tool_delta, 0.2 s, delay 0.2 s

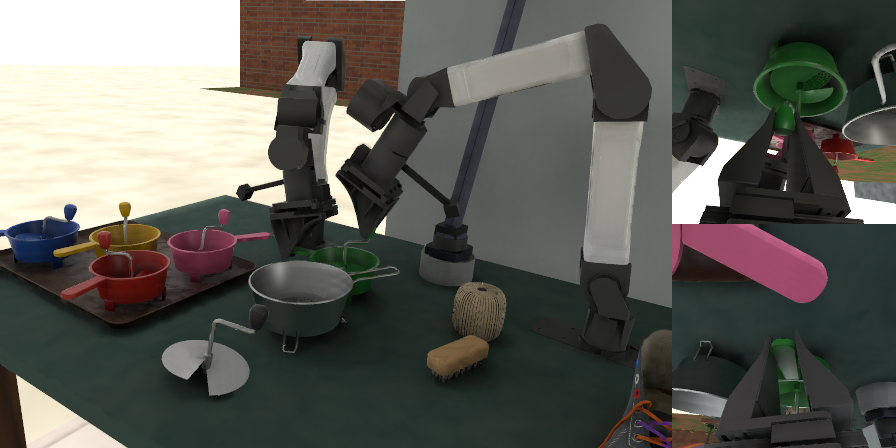R -68 353 912, 17 96 -21, 42 12 90, 22. L 72 290 867, -44 87 22, -41 2 -91, 19. Camera 402, 2 31 95, 100 -6 0

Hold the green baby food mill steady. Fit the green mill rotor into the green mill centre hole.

R500500500500500500490 L502499502500500500490
